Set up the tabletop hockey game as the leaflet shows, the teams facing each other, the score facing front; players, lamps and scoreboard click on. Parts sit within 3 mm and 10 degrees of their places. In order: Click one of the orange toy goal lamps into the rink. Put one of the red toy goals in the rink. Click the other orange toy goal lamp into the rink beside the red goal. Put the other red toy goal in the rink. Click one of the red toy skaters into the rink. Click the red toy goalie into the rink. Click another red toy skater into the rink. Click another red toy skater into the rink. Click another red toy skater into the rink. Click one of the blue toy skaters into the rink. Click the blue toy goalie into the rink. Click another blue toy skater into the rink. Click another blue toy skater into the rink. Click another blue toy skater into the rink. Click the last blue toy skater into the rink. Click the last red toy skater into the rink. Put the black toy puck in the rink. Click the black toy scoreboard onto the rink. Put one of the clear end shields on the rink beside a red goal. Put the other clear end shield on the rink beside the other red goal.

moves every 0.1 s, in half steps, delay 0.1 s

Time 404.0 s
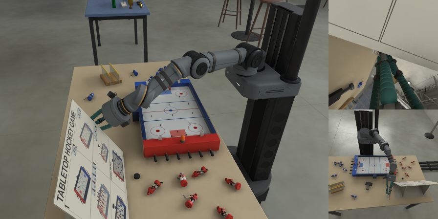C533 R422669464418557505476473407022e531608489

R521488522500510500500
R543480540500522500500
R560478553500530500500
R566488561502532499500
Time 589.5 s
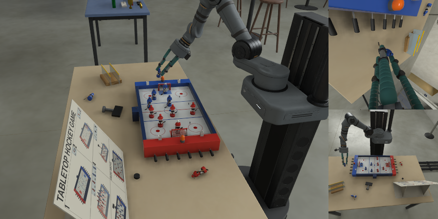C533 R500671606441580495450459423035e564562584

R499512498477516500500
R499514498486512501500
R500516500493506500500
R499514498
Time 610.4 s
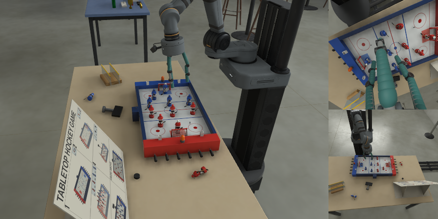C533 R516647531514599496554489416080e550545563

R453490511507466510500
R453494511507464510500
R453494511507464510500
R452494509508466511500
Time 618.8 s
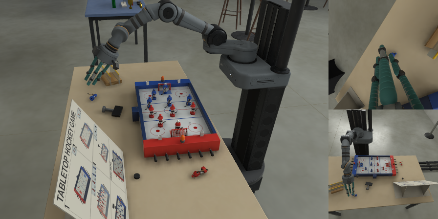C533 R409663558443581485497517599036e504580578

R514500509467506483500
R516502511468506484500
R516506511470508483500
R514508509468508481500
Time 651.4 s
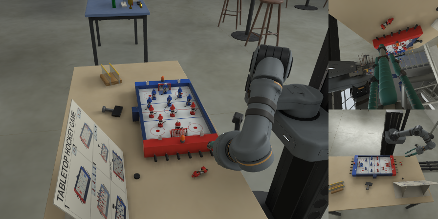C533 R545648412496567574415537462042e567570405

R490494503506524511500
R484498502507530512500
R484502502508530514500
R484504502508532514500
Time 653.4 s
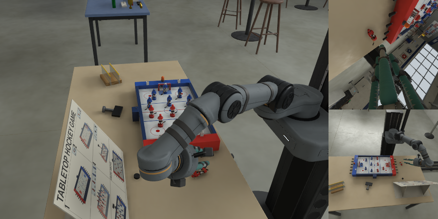C533 R531660414550559564428487568037e538596401

R491520502506530515500
R493520500506532515500
R493520500505532514500e482512519
R493520500505532514500e485506516
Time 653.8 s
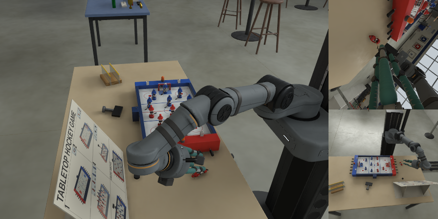C533 R529664414557561555448475582037e533601405

R496522498506532515500e484502519
R499522498506530515500e485496526
R498518501505528514500e486492525
R497514500504522509500e493494518
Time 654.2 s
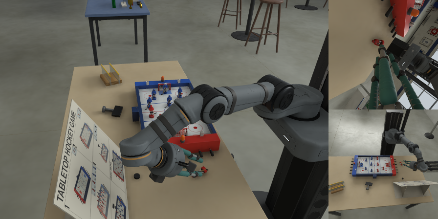C533 R529669414563565544472466590037e530601410

R500508497502514506500
R500504497501506504500
hold
hold
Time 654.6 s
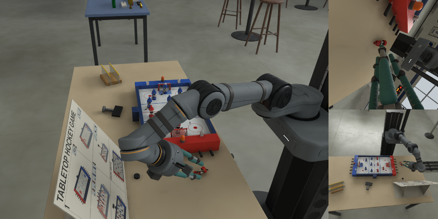C533 R529671414564567538485463591037e529600412

R499500498
hold
R500500503
R501506514
R501512524
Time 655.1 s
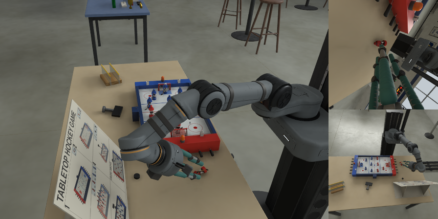C533 R528671414564567538485463591037e529600412

R503518528499502498500
R507524522
R509528516
R510528510
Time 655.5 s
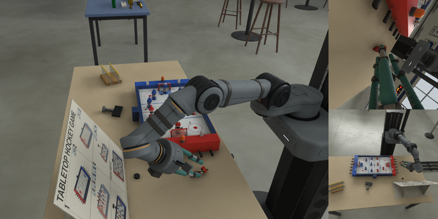C533 R530675420565567537485463592037e528598416

R508520507
R505510504500500500488
R503504500
R503504500
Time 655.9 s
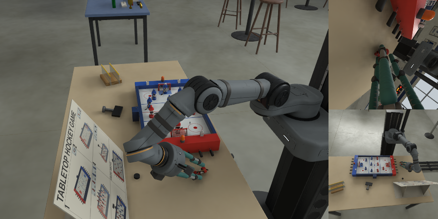C533 R531679421565566537485463592036e528599416

hold
hold
hold
R500500500500500500492
hold
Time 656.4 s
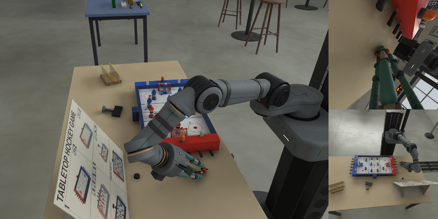C533 R532680421565567537485463592030e528599416

R500498500
R500484500
R500470500
R500466500
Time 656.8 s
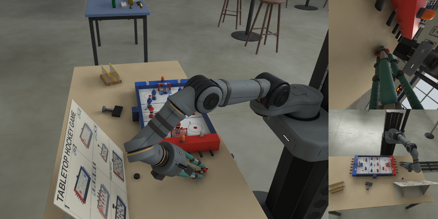C533 R532678421565567537485463592030e528598416

R501474502500500500500
R501486502
hold
hold
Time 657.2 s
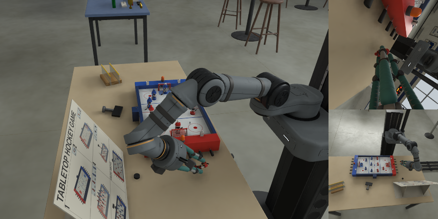C533 R532673421564567537485463592030e529593417

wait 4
R498500501
hold
hold
hold
R500476507492496503500
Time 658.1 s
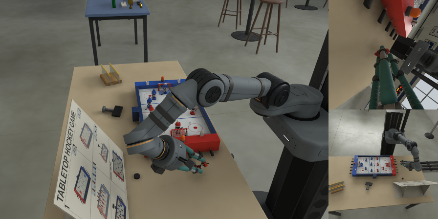C533 R531673421564567537485463592030e529593417

R500454513483492508500
R498448521476490511500
R498454527473488510500
R496460531471486512500
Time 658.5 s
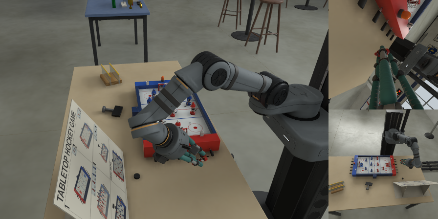C533 R531665424558574532482473595030e533580422

R497466535470486513500
R499468538470486513500
R497472542472486513500
R497476545472486513500
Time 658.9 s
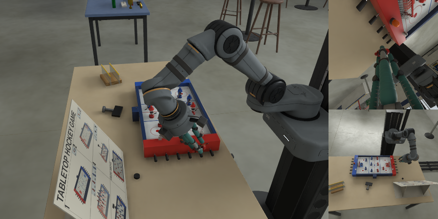C533 R531658432547586520474492596030e543562436

R497480545470486513500
R496482548470486513500e540464580
R496484548470486513500
R496486548468486511500
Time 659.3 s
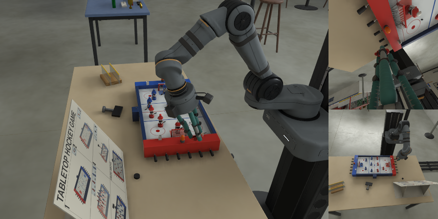C533 R530653442535594505463509593030e553552451

R496488548470486510500
R496490551471486512500
R496492551471486514500
R496494551470486513500
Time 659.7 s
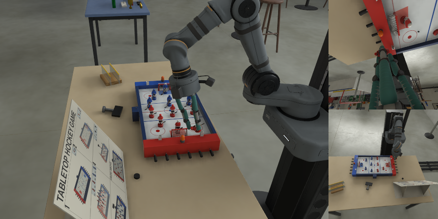C533 R530650452526596486452525584030e561548467

R497496550470486513500
R496498551470486513500
R496498551470486513500
R497500550470486513500
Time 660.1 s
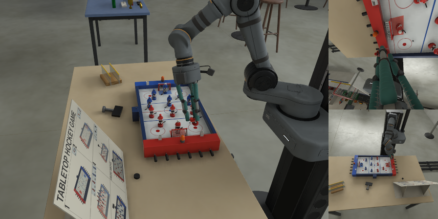C533 R530650463517593467440537571030e565547481

R497504550469486516500
R497506550469486516500
R496508551471486514500
R496512551471484514500
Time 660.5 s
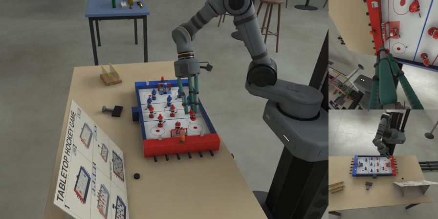C533 R530650474512585448429544555030e564550496

R498516547471486514500
R498520544471486514500
R499526541471486514500
R498534537472488513500
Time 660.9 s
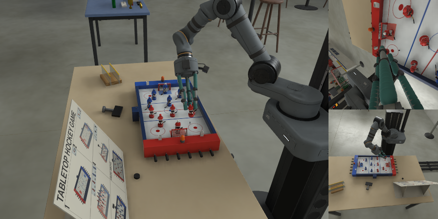C533 R529653485510572432418545536030e559559513

R498540531474490512500
R498540521482492509500
R500538513490496507500
R499528506498498504500
